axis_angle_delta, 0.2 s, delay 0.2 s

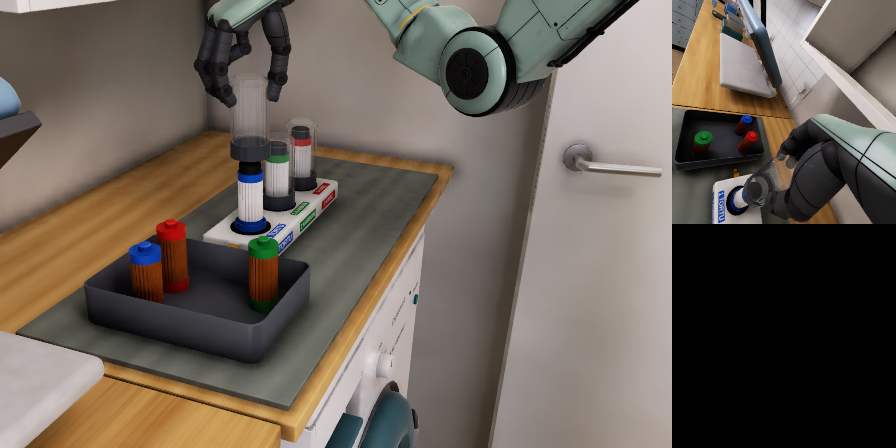R 670 60 256, 0 0 -100, 35 94 0, 48, tips 20 19 149, 31 86 150, 8 86 150, -13 51 67. Camera -35 692 474, 59 -70 -41, -75 -66 4

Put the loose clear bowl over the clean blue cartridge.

position: 0.0 0.1 -4.3; rotation: 0.00 0.00 1.00 11.7; gripper: 3.3; thumb: 0.2 2.4 -0.5; index: -0.2 -1.3 -0.3; middle: 0.0 -1.1 -0.4; ring: 0.0 -0.1 0.1
